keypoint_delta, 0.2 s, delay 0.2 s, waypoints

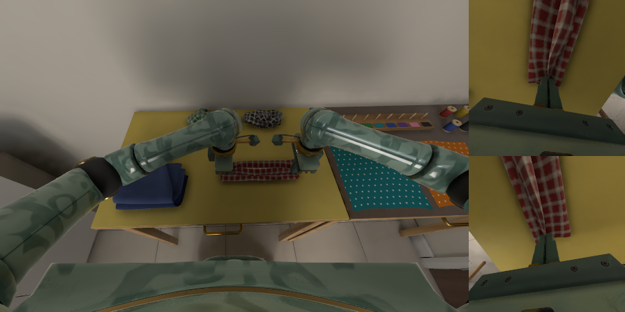R 200 514 272, 1 100 0, 0 0 100, 2. L -29 513 269, 0 100 0, 1 0 -100, 2. Base. Head 0 58. Camera 1305, 0 85 53, 100 0 0

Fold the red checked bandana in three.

R500507500499501507499500498 L500507502500501503500501494 B500500500
